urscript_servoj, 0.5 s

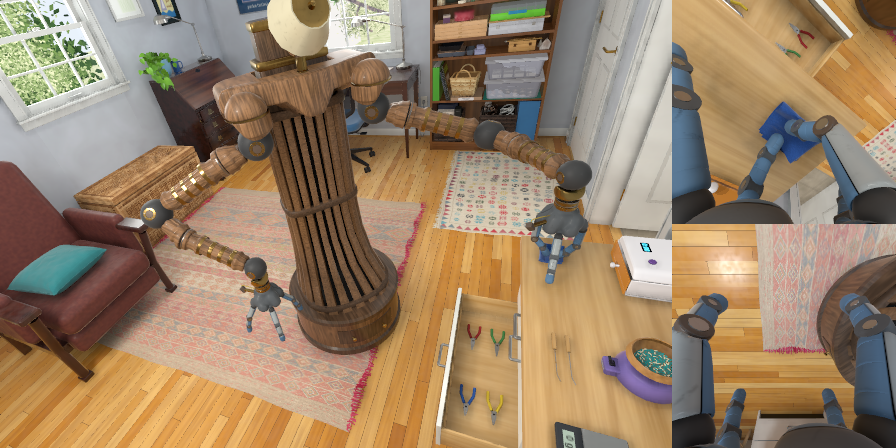R joints 98 73 -145 128 38 -64 -39, 291 -399 517, 0 0 -100, 0 100 0, 195, tips 0 -110 179, 109 0 179, 0 109 179, -109 0 179. L joints 55 72 -77 75 70 -97 54, 770 484 799, 0 0 -100, -80 -60 0, 10, tips 0 15 178, 146 0 158, 0 -15 178, -146 0 158. Torso joints 192. Camera 1330 -375 1632, -78 23 -58, 39 91 -16
servoj([1.7120, 1.2811, -2.5231, 2.2254, 0.6677, -1.1086, -0.6797]) # right
rq_move(0) # right
set_thumb([0.000, -0.110, 0.179]) # right
set_index([0.109, 0.000, 0.179]) # right
set_middle([0.000, 0.109, 0.179]) # right
set_ring([-0.109, 0.000, 0.179]) # right
servoj([0.9520, 1.2650, -1.3481, 1.3071, 1.2134, -1.6936, 0.9444]) # left
rq_move(241) # left
set_thumb([0.000, 0.015, 0.178]) # left
set_index([0.146, 0.000, 0.158]) # left
set_middle([0.000, -0.015, 0.178]) # left
set_ring([-0.146, 0.000, 0.158]) # left
set_torso([0.192])

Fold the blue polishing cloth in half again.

servoj([1.7120, 1.2831, -2.5216, 2.2285, 0.6693, -1.1104, -0.6791]) # right
servoj([0.9785, 1.2782, -1.3961, 1.3769, 1.2439, -1.6807, 0.6350]) # left
rq_move(237) # left
set_thumb([0.000, 0.016, 0.179]) # left
set_middle([-0.001, -0.017, 0.179]) # left
set_ring([-0.146, 0.000, 0.157]) # left
set_torso([0.190])
